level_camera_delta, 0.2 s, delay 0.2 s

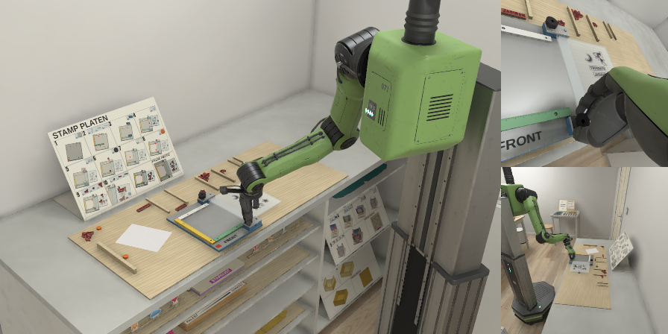R 9 1014 1488, 8 100 -6, -6 7 100, 18, tips 15 30 124, 24 62 126, 6 63 125, -10 42 57. Base. Camera 1067, 1 49 87, 100 -2 0

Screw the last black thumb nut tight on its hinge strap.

R502500499522595523485t502517495i498491497m500492497r500501499 B500500500
